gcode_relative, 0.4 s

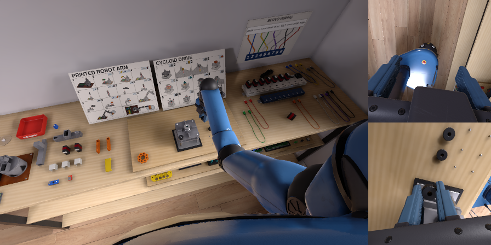R 589 -253 986, 0 0 -100, -90 -43 0, 23. L 102 547 1012, 0 1 -100, 100 -8 0, 94. Base. Head -15 57. Camera 98 -18 1758, 53 -14 -84, -26 -97 0

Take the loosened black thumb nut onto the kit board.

T1 G91 G1 X-5.4 Y-52.6 Z-29.5 A0.0 B0.2 C-47.6 S0.3
